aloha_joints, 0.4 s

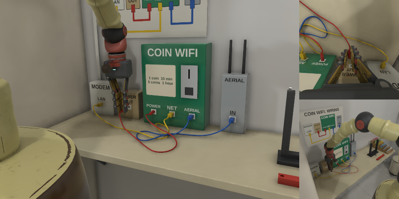R joints -1 18 53 64 -2 41 6, 667 4 70, 6 -2 -100, 7 100 -1, 11. Torso joints 235. Camera -227 -362 350, 93 27 -25, 27 -96 -3
[-0.013, 0.305, 0.933, 1.117, -0.027, 0.718, 0.107, 0.08, 0.235]

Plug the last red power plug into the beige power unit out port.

[-0.035, 0.345, 0.916, 1.082, -0.032, 0.724, 0.257, 0.00, 0.235]
